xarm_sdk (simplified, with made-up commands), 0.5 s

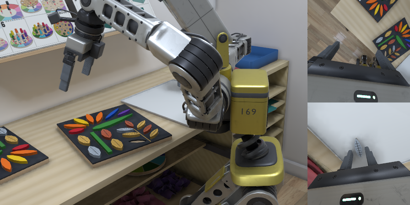R 243 -584 44, 0 0 -100, 78 62 0, 37. L 365 319 386, 40 -2 -91, -5 -100 0, 110. Base. Camera -46 1120 668, 24 -89 -38, -97 -23 -7
right.set_servo_cartesian([243.1, -583.5, 43.9, 179.9, 0.3, 128.6])
right.set_gripper_position(285)
left.set_servo_cartesian([364.6, 319.4, 385.9, 179.9, -23.9, -3.1])
left.set_gripper_position(850)
base.move(0.0, 0.0, 0.0)

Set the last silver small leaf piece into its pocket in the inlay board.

right.set_servo_cartesian([242.9, -583.6, 23.8, 179.9, 0.2, 129.5])
left.set_servo_cartesian([364.7, 319.3, 385.9, 179.9, -23.9, -3.1])
